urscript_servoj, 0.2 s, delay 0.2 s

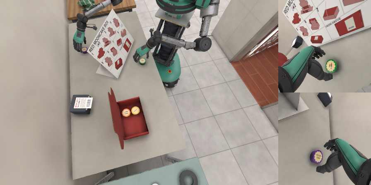R joints 45 54 -23 65 59 -55 -31, 610 -533 837, 7 -28 -96, 96 28 -1, 78, tips 15 0 125, 21 94 126, 4 93 126, -13 93 121, -27 94 107. L joints 48 24 -56 108 38 -72 11, 470 -38 839, 5 4 -100, -63 78 0, 77, tips 15 -1 124, 21 -93 126, 4 -94 125, -12 -93 121, -28 -92 108. Torso joints 231. Base. Camera 1030 302 1639, -33 -23 -91, -51 86 -3
servoj([0.7775, 0.9504, -0.4009, 1.1349, 1.0325, -0.9518, -0.5336]) # right
rq_move(47) # right
set_thumb([0.015, 0.000, 0.125]) # right
set_index([0.021, 0.094, 0.126]) # right
set_middle([0.004, 0.093, 0.126]) # right
set_ring([-0.013, 0.093, 0.121]) # right
set_little([-0.027, 0.094, 0.107]) # right
servoj([0.8429, 0.4185, -0.9745, 1.8777, 0.6661, -1.2620, 0.1837]) # left
rq_move(50) # left
set_thumb([0.015, -0.001, 0.124]) # left
set_index([0.021, -0.093, 0.126]) # left
set_middle([0.004, -0.094, 0.125]) # left
set_ring([-0.012, -0.093, 0.121]) # left
set_little([-0.028, -0.092, 0.108]) # left
set_torso([0.231])
set_base([0.000, 0.000, 0.0000])

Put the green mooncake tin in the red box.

servoj([0.7484, 0.9026, -0.4091, 1.0610, 1.0271, -0.8692, -0.5774]) # right
rq_move(61) # right
set_thumb([0.015, 0.002, 0.124]) # right
set_index([0.021, 0.095, 0.125]) # right
set_middle([0.004, 0.091, 0.126]) # right
set_ring([-0.013, 0.093, 0.122]) # right
set_little([-0.027, 0.093, 0.108]) # right
servoj([0.7856, 0.4214, -1.0039, 1.8206, 0.6111, -1.1657, 0.1700]) # left
rq_move(68) # left
set_thumb([0.014, -0.002, 0.124]) # left
set_index([0.021, -0.092, 0.125]) # left
set_middle([0.004, -0.092, 0.125]) # left
set_ring([-0.012, -0.092, 0.122]) # left
set_little([-0.028, -0.094, 0.108]) # left
